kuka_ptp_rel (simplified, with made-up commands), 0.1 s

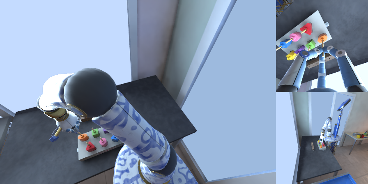R joints -47 26 -7 105 4 49 14, 395 298 194, 0 1 -100, 91 41 1, 0, tips 0 -5 146, 8 4 146, -9 5 146. Torso joints 581. Base. Camera 9 115 803, 59 -30 -75, -45 -89 0

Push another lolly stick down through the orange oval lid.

PTP_REL {A1 0.17, A2 1.35, A3 0.21, A4 0.56, A5 0.19, A6 -1.91, A7 -0.15}
GRIP(0.0)
SET_thumb({thumb_x 0.0, thumb_y 0.9, thumb_z -0.3})
SET_index({index_x -1.5, index_y -0.4, index_z -0.9})
